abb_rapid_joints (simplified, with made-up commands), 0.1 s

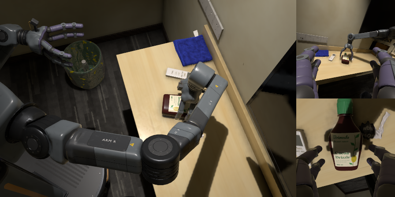R joints -45 105 19 84 -67 69 -27, 540 -509 67, -6 13 -99, -92 -39 1, 134, tips 22 -77 176, 22 76 176, -22 76 176, -22 -76 176. L joints -13 18 -7 140 -102 57 -123, 431 -55 339, 37 -92 -7, -90 -38 23, 151, tips 22 88 176, 22 -88 176, -22 -88 176, -22 88 176. Torso joints 580. Camera -8 -625 1281, 37 20 -91, 49 -87 0
T_ROB_R: MoveAbsJ [-44.6,105.3,18.8,83.8,-67.1,69.1,-27.0], v10, fine, tool0;
T_ROB_R: g_MoveTo 133.8;
T_ROB_R: Set_thumb [22.1,-77.0,176.4];
T_ROB_R: Set_index [22.1,76.0,176.2];
T_ROB_R: Set_middle [-22.1,76.0,176.2];
T_ROB_R: Set_ring [-22.1,-76.0,176.2];
T_ROB_L: MoveAbsJ [-13.1,18.2,-7.0,140.2,-102.2,57.1,-122.6], v10, fine, tool0;
T_ROB_L: g_MoveTo 151.3;
T_ROB_L: Set_thumb [22.1,87.6,175.9];
T_ROB_L: Set_index [22.1,-87.7,175.8];
T_ROB_L: Set_middle [-22.1,-87.7,175.8];
T_ROB_L: Set_ring [-22.1,87.7,175.8];
Set_torso [580.0];

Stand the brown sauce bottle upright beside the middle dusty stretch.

T_ROB_R: MoveAbsJ [-48.6,106.7,18.8,83.0,-65.4,65.2,-28.0], v200, fine, tool0;
T_ROB_R: g_MoveTo 124.8;
T_ROB_R: Set_thumb [22.1,-71.0,176.4];
T_ROB_R: Set_index [22.1,72.0,176.2];
T_ROB_R: Set_middle [-22.1,72.0,176.2];
T_ROB_R: Set_ring [-22.1,-72.0,176.2];
